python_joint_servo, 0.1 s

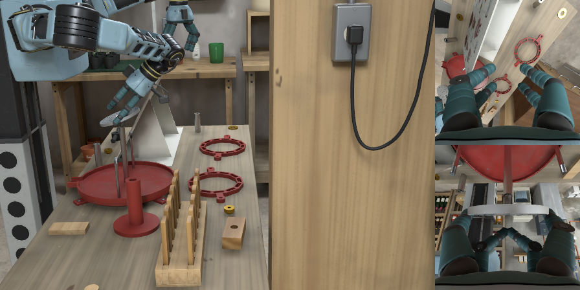R joints 101 54 -115 117 127 -96 148, 265 -200 237, -69 1 -72, 0 -100 0, 109, tips 19 -62 132, 19 64 131, -19 5 130, -19 -5 130. L joints 109 37 -90 106 108 -96 -80, 422 99 359, 0 0 -100, 88 48 0, 38, tips 19 27 131, 19 -27 131, -19 -27 131, -19 27 131. Torso joints 752. Base. Camera 588 -1538 596, -3 94 -33, 100 3 -3
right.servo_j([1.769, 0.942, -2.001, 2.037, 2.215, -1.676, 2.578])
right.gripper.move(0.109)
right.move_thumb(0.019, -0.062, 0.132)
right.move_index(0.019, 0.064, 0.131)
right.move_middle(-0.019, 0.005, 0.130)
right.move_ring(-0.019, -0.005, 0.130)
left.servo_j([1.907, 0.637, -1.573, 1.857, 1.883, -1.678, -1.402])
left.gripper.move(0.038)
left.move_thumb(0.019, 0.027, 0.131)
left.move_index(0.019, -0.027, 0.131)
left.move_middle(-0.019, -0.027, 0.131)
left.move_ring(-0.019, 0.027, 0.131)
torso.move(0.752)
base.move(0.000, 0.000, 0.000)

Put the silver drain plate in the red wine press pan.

right.servo_j([1.736, 0.933, -2.015, 2.024, 2.185, -1.650, 2.562])
right.gripper.move(0.094)
right.move_thumb(0.019, -0.045, 0.135)
right.move_index(0.018, 0.038, 0.136)
right.move_middle(-0.019, -0.014, 0.119)
right.move_ring(-0.019, 0.014, 0.119)
left.servo_j([1.908, 0.639, -1.572, 1.861, 1.884, -1.678, -1.399])
base.move(0.000, 0.000, -0.001)
